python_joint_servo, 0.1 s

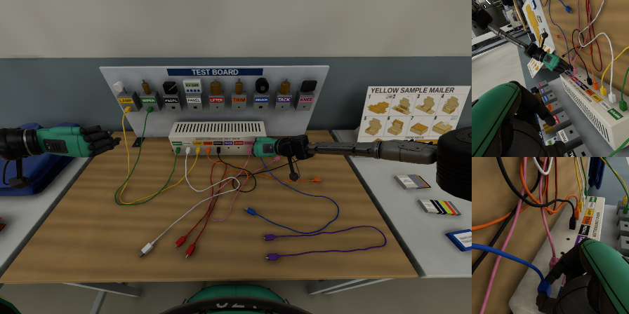R joints 84 36 -117 76 1 4 21, 631 -102 57, 77 2 -64, -6 100 -5, 6, tips 16 33 124, 16 62 125, 7 45 63, -11 43 56, -22 42 51. L joints -9 63 18 98 128 -64 -150, 488 366 244, 88 -29 -37, 33 94 6, 12, tips 16 -28 124, 15 -66 125, 7 -43 74, -10 -40 66, -22 -39 59. Torso joints 309. Base. Head 0 43. Camera 109 0 565, 69 0 -73, 0 -100 0
right.servo_j([1.474, 0.627, -2.041, 1.332, 0.022, 0.069, 0.359])
right.gripper.move(0.006)
right.move_thumb(0.016, 0.033, 0.124)
right.move_index(0.016, 0.062, 0.125)
right.move_middle(0.007, 0.045, 0.063)
right.move_ring(-0.011, 0.043, 0.056)
right.move_little(-0.022, 0.042, 0.051)
left.servo_j([-0.150, 1.105, 0.323, 1.714, 2.235, -1.113, -2.609])
left.gripper.move(0.012)
left.move_thumb(0.016, -0.028, 0.124)
left.move_index(0.015, -0.066, 0.125)
left.move_middle(0.007, -0.043, 0.074)
left.move_ring(-0.010, -0.040, 0.066)
left.move_little(-0.022, -0.039, 0.059)
torso.move(0.309)
base.move(0.000, 0.000, 0.000)
head.move(0.000, 0.752)

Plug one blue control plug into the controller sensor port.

right.servo_j([1.492, 0.644, -2.051, 1.370, 0.023, 0.051, 0.362])
right.gripper.move(0.009)
right.move_thumb(0.016, 0.030, 0.124)
right.move_index(0.016, 0.065, 0.125)
right.move_ring(-0.011, 0.043, 0.055)
left.servo_j([-0.152, 1.105, 0.325, 1.715, 2.235, -1.113, -2.609])
left.move_index(0.016, -0.066, 0.125)
left.move_middle(0.007, -0.044, 0.074)
left.move_little(-0.021, -0.039, 0.059)
